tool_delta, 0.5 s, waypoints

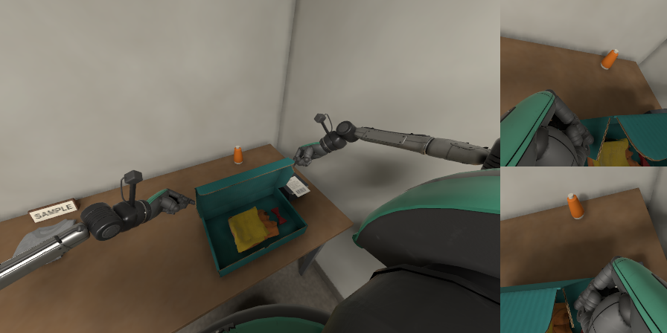R 168 435 489, -62 65 -43, -17 42 89, 0, tips 21 44 81, 17 48 124, 6 44 75, -10 40 66, -23 39 60. L -185 440 321, 81 55 21, 42 -30 -86, 0, tips 21 -44 80, 18 -46 124, 6 -44 74, -10 -40 66, -22 -39 60. Base. Head -26 41. Camera 689, 0 66 75, 100 0 0

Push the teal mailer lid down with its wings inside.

R501498505500500500500t500500501i500501500m500500500r500500500l500500500 L502502506500500500500t500500500i499496501m500501501r500500500l500500500 B500500500
